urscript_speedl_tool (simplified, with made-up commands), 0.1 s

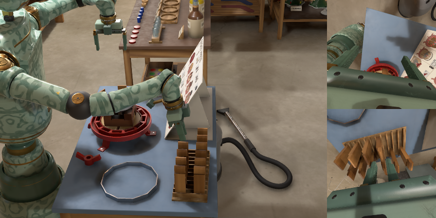R 26 951 1336, 21 98 -2, 12 0 99, 24. L -265 859 1882, 0 100 0, 100 0 -8, 110. Base. Camera 1915, -2 53 85, 100 4 0

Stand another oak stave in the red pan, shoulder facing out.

right: speedl(in_tool([0.034, -0.002, 0.078, 0.00, 0.00, 0.00]), a=5)
right: rq_move(200)
left: speedl(in_tool([0.000, 0.000, 0.000, 0.00, 0.00, 0.00]), a=5)
left: rq_move(0)
set_base([0.000, 0.000, 0.00])
